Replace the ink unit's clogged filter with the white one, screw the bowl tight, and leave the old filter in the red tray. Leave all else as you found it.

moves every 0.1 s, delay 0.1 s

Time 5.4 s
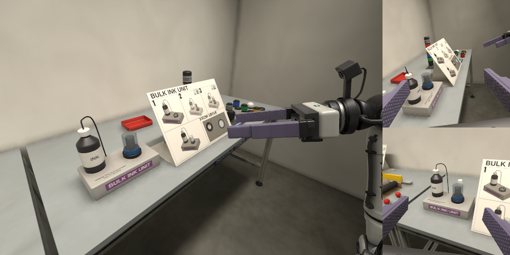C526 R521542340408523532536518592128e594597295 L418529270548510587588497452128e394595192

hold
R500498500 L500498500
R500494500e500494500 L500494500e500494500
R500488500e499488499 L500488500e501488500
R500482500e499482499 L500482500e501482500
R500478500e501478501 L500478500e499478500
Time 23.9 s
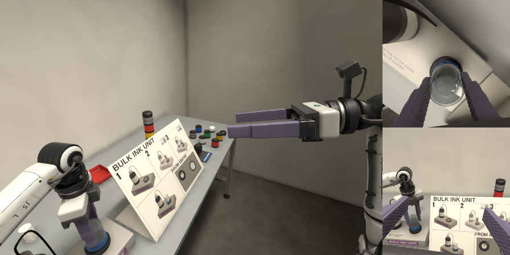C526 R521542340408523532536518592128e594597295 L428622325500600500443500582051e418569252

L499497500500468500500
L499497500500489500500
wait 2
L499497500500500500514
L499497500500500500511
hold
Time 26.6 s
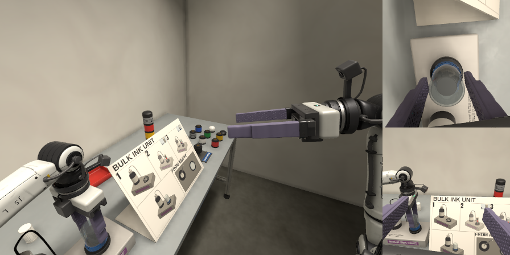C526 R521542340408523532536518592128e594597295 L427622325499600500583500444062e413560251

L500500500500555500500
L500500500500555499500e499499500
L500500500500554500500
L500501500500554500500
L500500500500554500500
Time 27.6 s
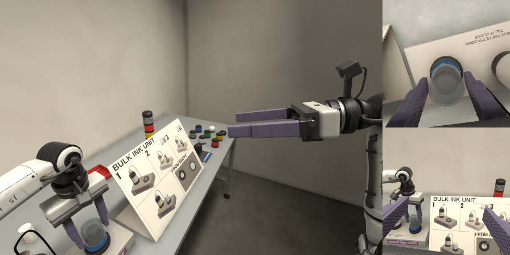C526 R521542340408523532536518592128e594597295 L427622325500600500447500415062e411557251

L500500500500500500460
L500500500500500500460
hold
L501500500500500500460
L501500500500500500490
L500500500500487500490
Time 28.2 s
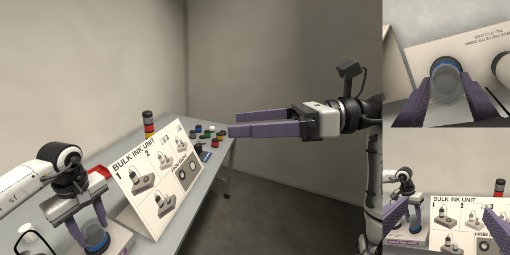C526 R521542340408523532536518592128e594597295 L427622325500600500447500415052e411557251

L500500500500465500490
L500500500500450500500
L501500500500446500500e503506501
L501499500500446500500
L501499500500446500500
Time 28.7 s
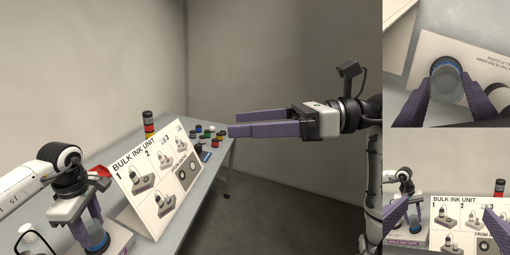C526 R521542340408523532536518592128e594597295 L427622325500600500521500402052e412560251

L501499501500446500500
L500499501500446500500
L500499501500445500500
L500499501500445500500
L500498501500446500500e504506501
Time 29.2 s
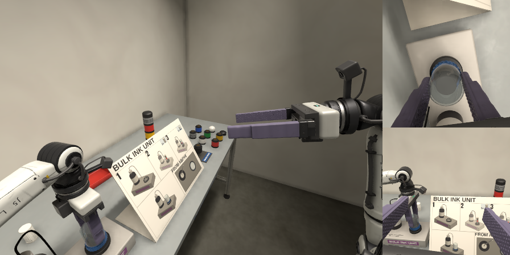C526 R521542340408523532536518592128e594597295 L427622324500600500595500468052e413561251

L500498501500446500500
L500498501500445500500
L500498501500445500500
L499498501500446500500
L499498501500446500500
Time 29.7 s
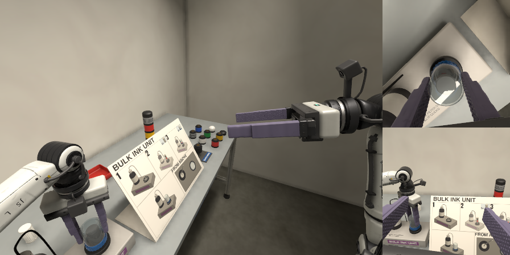C526 R521542340408523532536518592128e594597295 L428621324500600500575501566052e414564251

L499497501500445500500e505505501
L499497501500445500500
L499497501500445500500
L499497501500446500500
L499497500500446500500
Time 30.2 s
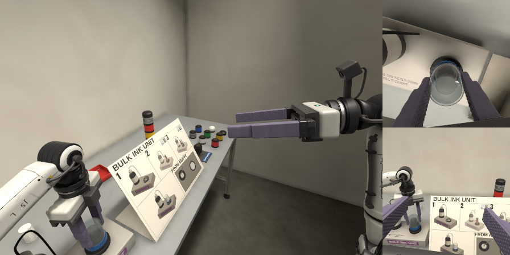C526 R521542340408523532536518592128e594597295 L428621325500600500481500598052e417567252

L499497500500445500500e506507500
L499497500500458500500
L499497500500480500500
hold
hold
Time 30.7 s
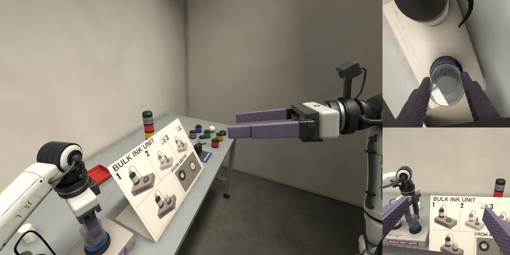C526 R521542340408523532536518592128e594597295 L428621325500600500422500563052e419570252

L499497500500501500515
L499497500500501500510
hold
hold
L500500499500504500500
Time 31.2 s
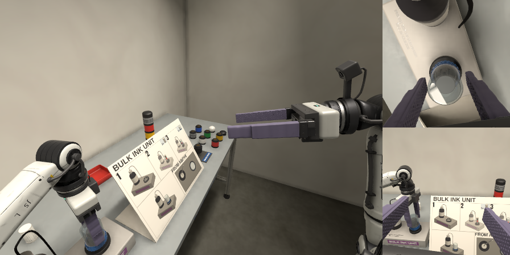C526 R521542340408523532536518592128e594597295 L427621325500600500422500563062e419569252

L500501500500523500500
L501501500500544500500
L500501500500553500500
L500500500500554500500
L500500500500554500500
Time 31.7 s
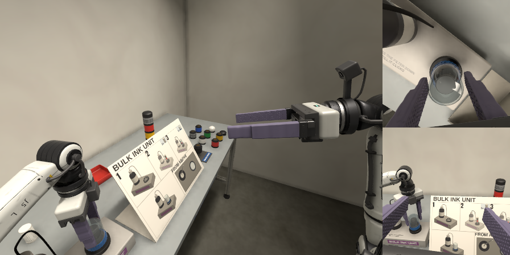C526 R521542340408523532536518592128e594597295 L428621325500600500487500599062e416567252

L500500500500554500500
L500500500500555500500
L500501500500555500500e498498499
L499500500500554500500
L500500500500554500500
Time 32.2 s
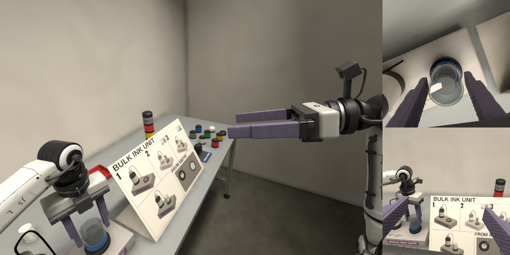C526 R521542340408523532536518592128e594597295 L428621325500600500580501561062e415564252

L500500500500554499500
L500501500500554499500
L499500500500554500500
L500500500501555500500
L501500500500555500500
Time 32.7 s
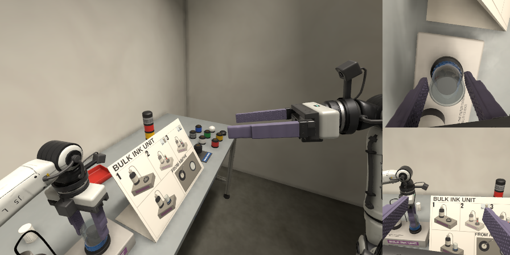C526 R521542340408523532536518592128e594597295 L427621325500600500592500462062e413561251

L500500500500554500500
L500500500500554500500e499499500
L500501500500554500500
L501501500500554500500
L500500500500554500500
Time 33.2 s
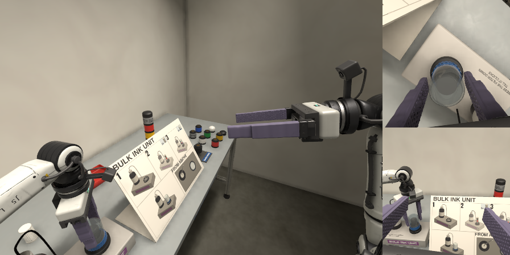C526 R521542340408523532536518592128e594597295 L428621325500600500514500401062e412559251

L500500500500555500500
L499500500500551500500
L500500500499531500500
L500500500499510500500
hold
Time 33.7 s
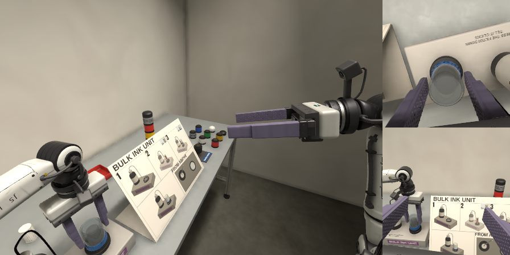C526 R521542340408523532536518592128e594597295 L428621325500600500447500415062e412557251

L500500500500500500460
L500500500500500500460
L500500500500500500460
hold
L500500500501500500490
L500500500501500500490
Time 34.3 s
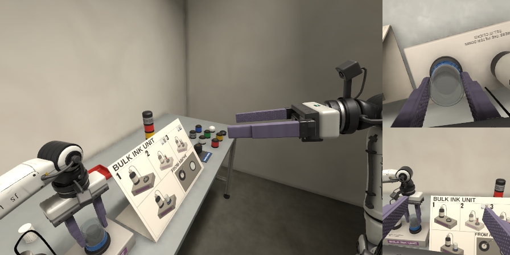C526 R521542340408523532536518592128e594597295 L427621325500600500447500415052e411557251

L500500500500496500490
L500500500500477500500
L500499500500456500500
L500499500500447500500e502507500
L500499500500446500500
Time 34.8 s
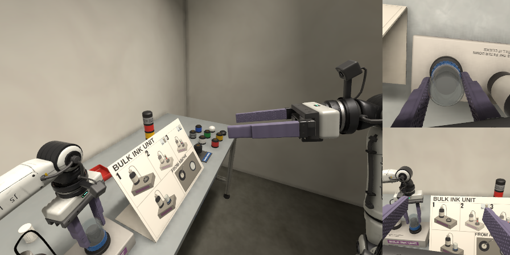C526 R521542340408523532536518592128e594597295 L427621325500600500500500400052e412558251

L500499501500446500500
L500499501500445500500
L500498501500445500500
L500498501500446500500
L500498501500446500500
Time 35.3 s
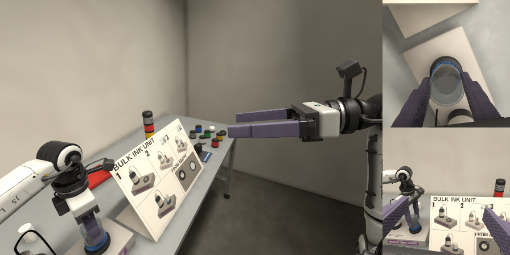C526 R521542340408523532536518592128e594597295 L428621325500600500586500449052e412560251

L500498501500445500500
L500498501500445500500e504506501
L500498501500446500500
L500498501500446500500
L499497501500446500500
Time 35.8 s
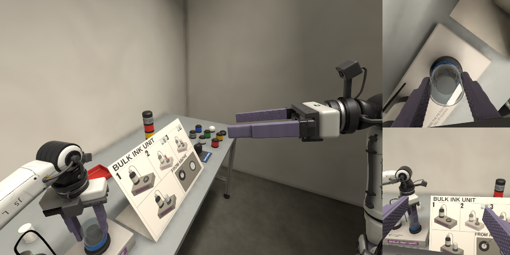C526 R521542340408523532536518592128e594597295 L428621324500600500587500549052e414564251

L499497501500445500500
L499497501500445500500
L499497501500446500500
L499497501500446500500e506506502
L499497501500445500500
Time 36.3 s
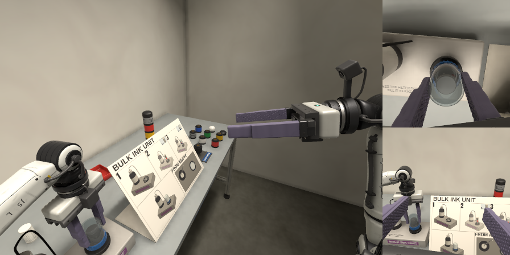C526 R521542340408523532536518592128e594597295 L428621325500600500502500600052e416566251

L499496500500445500500
L499496500500446500500
L499496500500449500500
L499496500500468500500
L500500500
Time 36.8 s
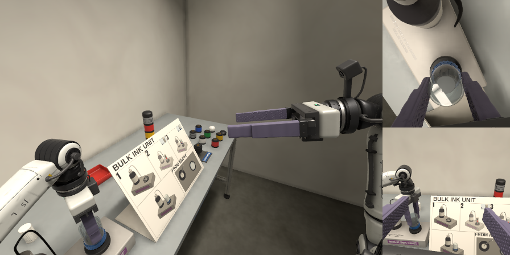C526 R521542340408523532536518592128e594597295 L427620325500600500423500564052e418569252

hold
hold
hold
hold
L500482500
L500465500
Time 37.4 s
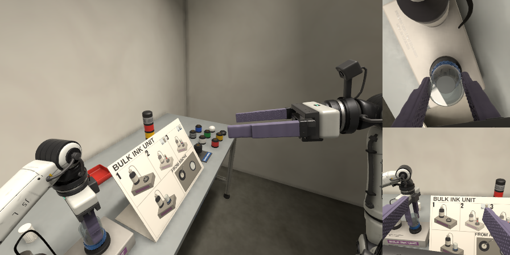C526 R521542340408523532536518592128e594597295 L427617325500600500422500563052e418567252

L500458500
L501462500
L501477500e498482503
L500492500e498492500
hold
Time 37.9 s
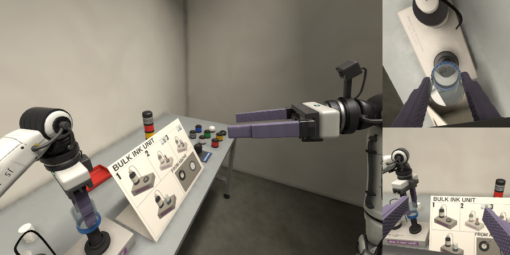C526 R521542340408523532536518592128e594597295 L427602325499600500423500563052e417558254

hold
R482504504493497502460 L486495504500499500500
R464508508486495505460 L471490509500497500500
R454510508484493505460 L461492512500497499500
R452509504485493504460 L458497512500497500500
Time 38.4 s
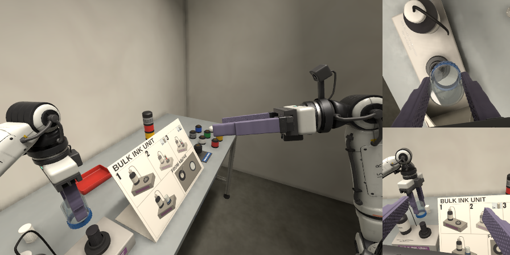C526 R508545343405523521528535590105e595595298 L417599328501600499421501561052e418551256

R455507500487493502460 L460499507501497501500
R460504496490494501472 L465500502501497502500
R463503494491495500500 L468500498501497501500
R465503493493495499500 L474500490500497500500
R467503492494495499500 L477500483500497501500
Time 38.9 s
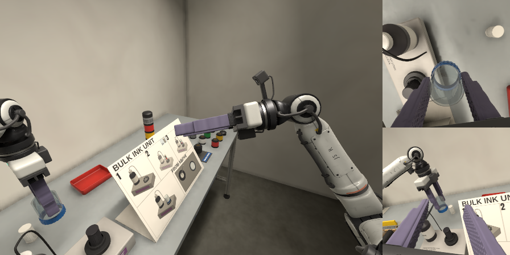C526 R486548341403525505518552584060e595585309 L398599328501600500417501556052e417543256

R466502490494495499500 L479501479500497501500
R463502487494494497500 L483501472500497499500
R460504484494494496500e485474528 L486501465500497499500
R458505481494495495500e468490529 L485501461499497500500
R456505477495494494500e454499529 L486501459499497499500e467509463
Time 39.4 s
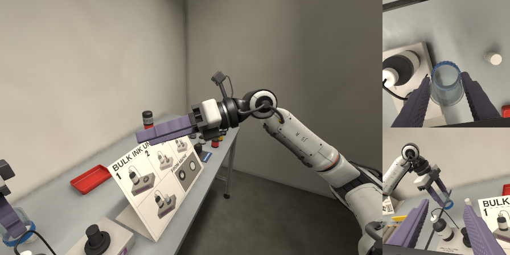C526 R465550333406532491513560579060e587573323 L388599311499600501414499551052e398556240

R456507474497494492500e448500527 L491501469e474500470
R456510471498495490500 L496500485
R458514471500496489500
R460517471502497488500
R462522471504498487500
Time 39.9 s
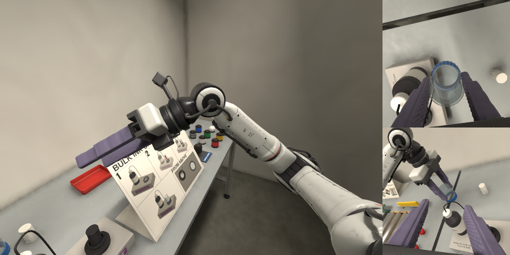C526 R442557317415549481517559579060e557571334 L386600303500600500413500550052e391557232

R465527474506500485500
R470531481508502485500
R477533488510504486500
R483534497512506487500
R488533505513507488500
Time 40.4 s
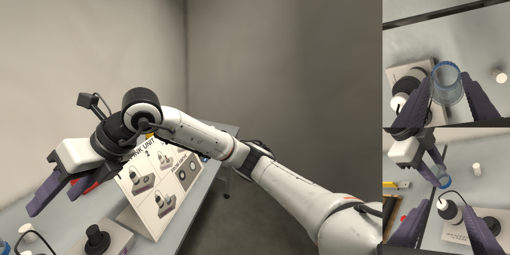C526 R427575309431573495535539585060e532565336 L386600303500600500413500550052e391557232

R493533513513507490500
R496534519513508491500
R500536525514509492500
R503539528514508493500
R506543525512506495500
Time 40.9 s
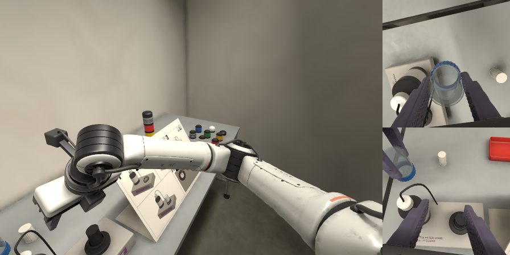C526 R425595320446581525553509585060e525566334 L386600303500600500413500550052e391557232

R507547517509504497500
R505536508505502498500
R503516502 L500500500
hold
hold
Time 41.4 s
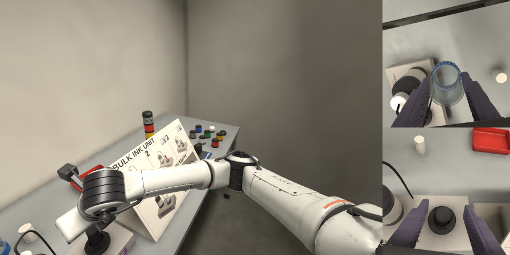C526 R427609325450580534556500583060e528571333 L386600303500600500413500550052e391557232

R499502500
R498511500
R498521500
R498525501
R497523501
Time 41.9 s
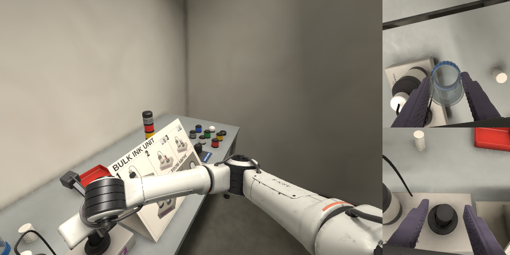C526 R426617325450580534556500583060e528575331 L386600303500600500413500550052e391557232

R498515500
R500505500
hold
R500499500500500500460
R500500500500500500460
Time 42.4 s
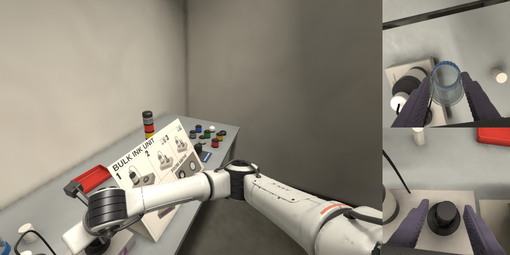C526 R426621325450580533556500583060e529577331 L386600303500600500413500550052e391557232

R500500500500500500460
R500500500500500500460
R500500500500500500463
hold
R500498500
R500490500
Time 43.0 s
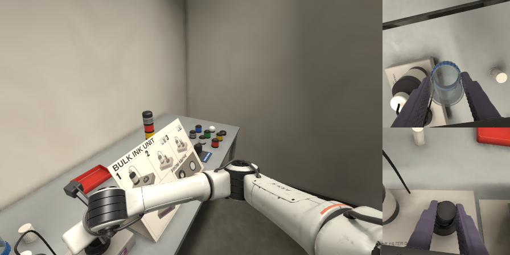C526 R426621325450580533556500583030e529576331 L386600303500600500413500550052e391557232

R500480500
R500475500
R500479500
R500488500
hold
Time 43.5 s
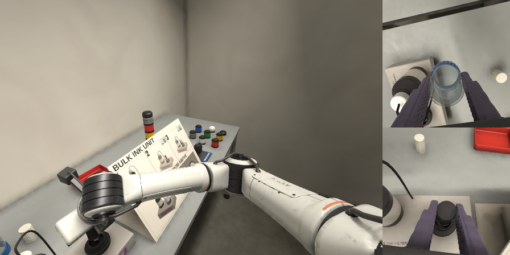C526 R426611325450580533556500583030e527572332 L386600303500600500413500550052e391557232

hold
hold
R520489503500506500500
R539477507500512500500
R546473509500513500500
R546474508500513499500
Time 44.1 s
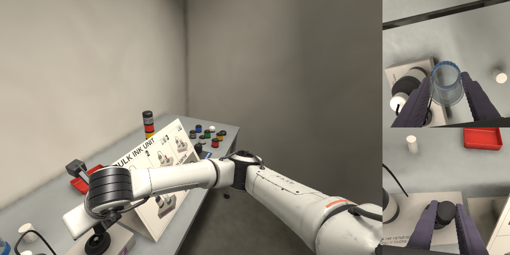C526 R436604327454580539565500576030e534570335 L386600303500600500413500550052e391557232

R545474508500514499500e520479510
R545473509500514499500e521470511
R546473509500514499500e523464510
R546474508500514500500e527459508
R546474508499514500500e529456504
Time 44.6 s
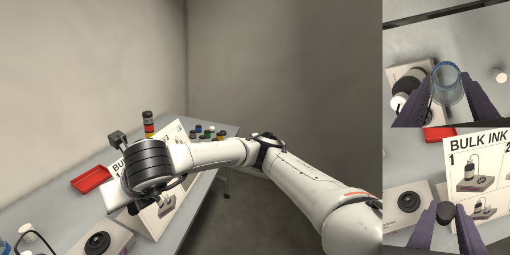C526 R461590332465579549582500558030e547554339 L386600303500600500413500550052e391557232

R547473508499514499500e532456501 Le500500500
R547473508499513499500e533458495
R543475507500512499500e533463493
R527485504500508499500e519477494
R509495501
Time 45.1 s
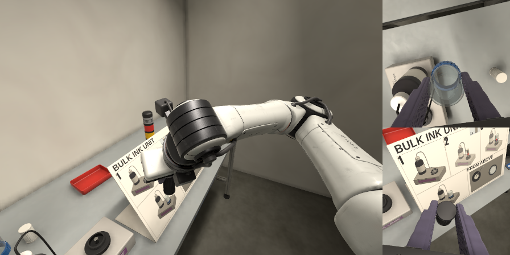C526 R485576336477579556593500537030e563535338 L386600303500600500413500550052e391557232

hold
hold
B500500501
B500500511
R500500500 B501500528
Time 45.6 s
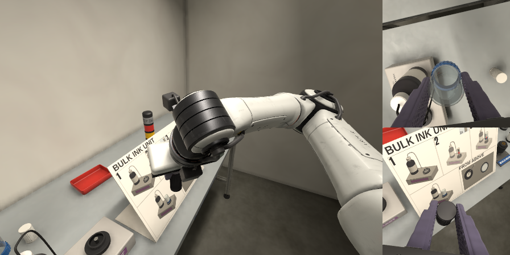C526 R486576336478580556593500536030e562534338 L386600303500600500413500550052e391557231

L499500499 B502500544
R498500499 B502500552
L499500499 B502500549
B502500536
B501500518
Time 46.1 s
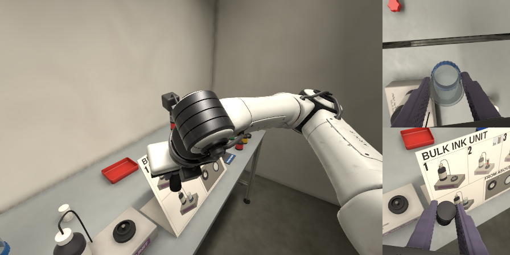C526 R486576336479580556593500536030e562534339 L386600303500600501413500550052e391557231

R501500501 L502500501
R502500501 L502500501 B500500500
B500500502
B500500505
B500500507
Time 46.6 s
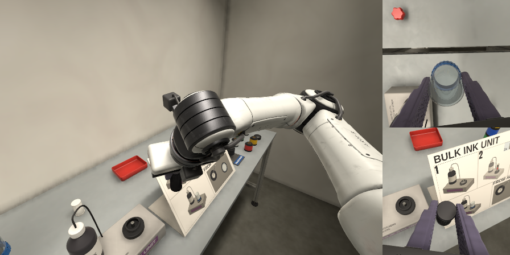C526 R486576336478580556593500536030e563534338 L386600303500600500413500550052e391557232

B500500508
B500500509
B501500510
B501500511
B501500513
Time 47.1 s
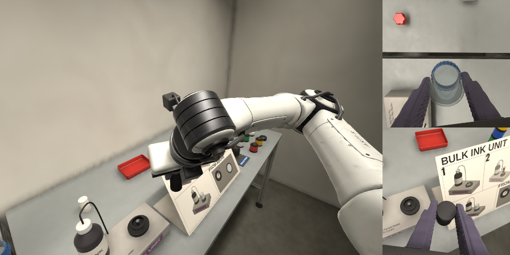C526 R486576336478580556593500536030e563534338 L386600303500600500413500550052e391557232

B500500514
B500500515
B501500515
B501500516
R500500500 B501500516
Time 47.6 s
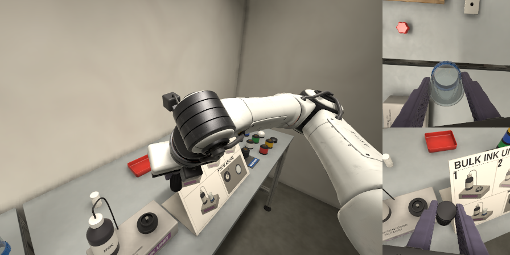C526 R486576336478580556593500536030e563534338 L386600303500600500413500550052e391557231

B501500517
B501500517
B500500517
B500500517
L500499500 B501500517
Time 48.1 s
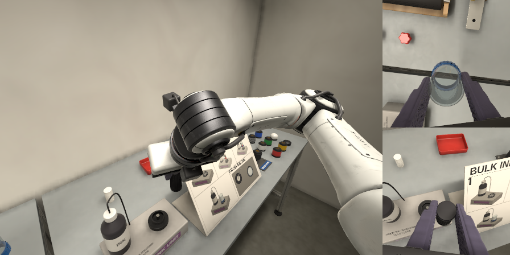C526 R486576336478580556593500536030e563534338 L386600303500600500413500550052e391557231

B501500517
B501500517
B501500516
B501500515
B500500515
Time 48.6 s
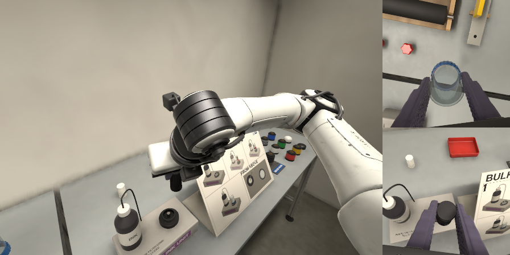C526 R486576336478580556593500536030e563534338 L386600303500600500413500550052e391557232

B500500514
B501500513
B501500511
B500500510
B500500509
